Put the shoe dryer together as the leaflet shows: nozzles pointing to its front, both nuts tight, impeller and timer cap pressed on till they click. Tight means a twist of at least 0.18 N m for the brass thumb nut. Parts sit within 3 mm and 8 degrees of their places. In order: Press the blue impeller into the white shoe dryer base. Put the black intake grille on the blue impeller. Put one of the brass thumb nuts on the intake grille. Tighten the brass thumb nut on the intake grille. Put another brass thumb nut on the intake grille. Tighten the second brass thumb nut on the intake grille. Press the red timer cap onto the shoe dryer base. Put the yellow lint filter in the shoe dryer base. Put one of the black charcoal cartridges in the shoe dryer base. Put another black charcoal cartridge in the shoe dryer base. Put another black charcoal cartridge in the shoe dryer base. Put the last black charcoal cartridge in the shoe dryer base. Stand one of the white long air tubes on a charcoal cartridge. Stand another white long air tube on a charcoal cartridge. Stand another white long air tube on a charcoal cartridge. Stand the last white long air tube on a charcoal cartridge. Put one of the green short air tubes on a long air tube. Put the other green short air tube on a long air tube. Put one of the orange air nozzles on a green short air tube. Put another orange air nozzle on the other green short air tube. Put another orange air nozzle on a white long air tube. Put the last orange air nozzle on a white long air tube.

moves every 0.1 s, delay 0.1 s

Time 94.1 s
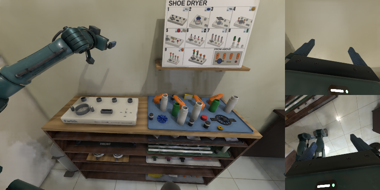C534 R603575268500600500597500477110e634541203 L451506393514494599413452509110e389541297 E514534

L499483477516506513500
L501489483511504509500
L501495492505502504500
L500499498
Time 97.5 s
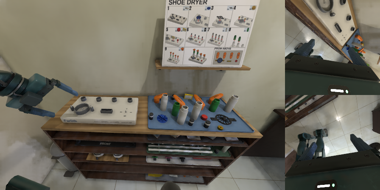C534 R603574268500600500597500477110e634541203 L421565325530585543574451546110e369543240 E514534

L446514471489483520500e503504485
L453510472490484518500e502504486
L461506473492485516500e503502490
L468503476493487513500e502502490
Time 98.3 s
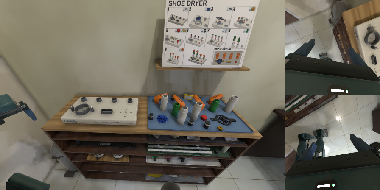C534 R603575268500600500597500477110e634541203 L387573305474594521558498581110e371547228 E514534

hold
L500500500
hold
L500500500
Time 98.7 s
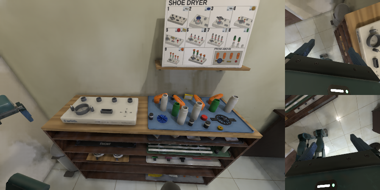C534 R603575268500600500597500477110e634541203 L386573303472594520557500582110e371546228 E514534

R500497500e500496500 L500498501e500498502
R500491500e500489500 L500491501e500491502
R500482500e500482500 L500482500e500483501
R500476500e500479501 L500476499e500478501
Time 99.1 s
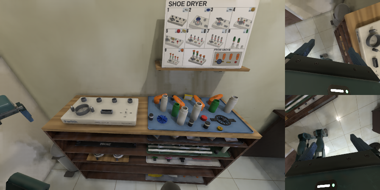C534 R603575268500600500597500477110e634541203 L386573304472594520557500582110e371547228 E514534

R500474500e500478501 L500474500e499478502
R500476500e500479501 L500476500e499478502
R500480500e500480500 L500480500e500480501
R500484500e500481499 L500484500e500480499
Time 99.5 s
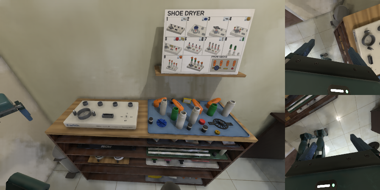C534 R604573268500600500597500477110e634541203 L386572303472594520557500582110e371547228 E514534

R500491500e500485498 L500491500e501484498
hold
R500500500
hold
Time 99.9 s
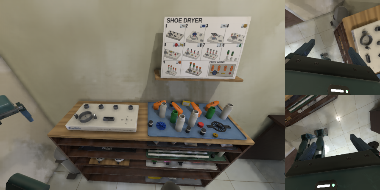C534 R603575268500600500597500477110e634541203 L386573303472594520557500582110e371546228 E514534

hold
hold
B502498497
B506493490
B511487479
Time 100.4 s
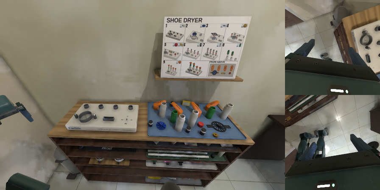C534 R604575268500600500597500477110e635541203 L386573303472594520557499582110e372546229 E514534

B516481469
B520475462
B524470455
B527466449
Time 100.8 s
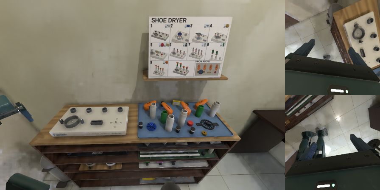C534 R604575268500600500597500477110e636541201 L386573303472594520557499582110e374546231 E514534

B529463443
B530462441
B530462442
B529463444
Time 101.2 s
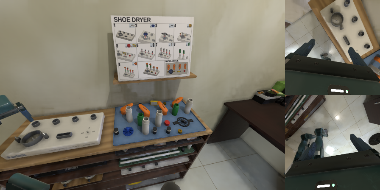C534 R603575268500600500597500477110e634541203 L386573303472594520557500582110e371546228 E514534

B528464445
B525468450
B522472457
L499500499500500500500 B519477464
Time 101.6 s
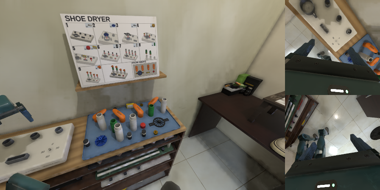C534 R603575268500600500597500477110e634541203 L385573303472594520557500582110e371546228 E514534

B514483473
B510489481
hold
hold
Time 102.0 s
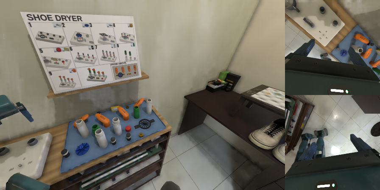C534 R603575268500600500597500477110e634541203 L386573303472594519557500582110e371546228 E514534

hold
hold
hold
E501500
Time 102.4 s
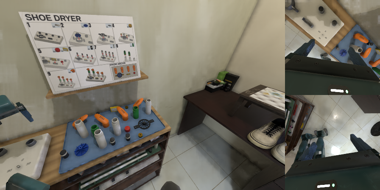C534 R604575268500600500597500477110e634541203 L386573303472594520557500582110e371546228 E514534

E516503
E545509
E578516
E603521
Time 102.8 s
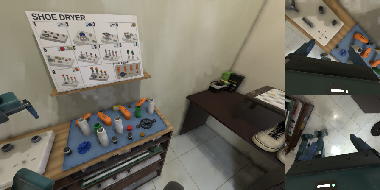C534 R606574262500600500596500472110e632541195 L390573310473594521561500579110e372546235 E517535

E611523
E600520
E570514
hold
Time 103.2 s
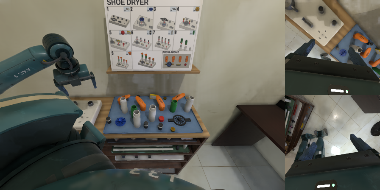C539 R610572216500600500575500434110e607539144 L435571350484594531589500546110e387544290 E542540

hold
hold
hold
hold
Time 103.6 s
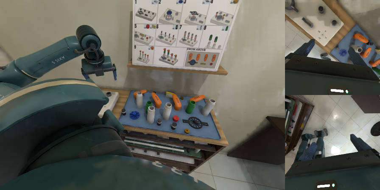C541 R608572202500600500566500425110e595538131 L452570358489594532594500534110e396544305 E549541

hold
L506508499499500500460e499495501
L513517497499500499460e502490503
L521527495498500499460e504489508
L528535493498500498460e507492516
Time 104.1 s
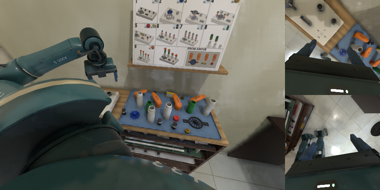C541 R608572202500600500566500425110e595538131 L455575357489594531594500534091e397540307 E549541

L532540492497500498460
L532541492497500498460
L532542492496500499467
L533542492496500499500
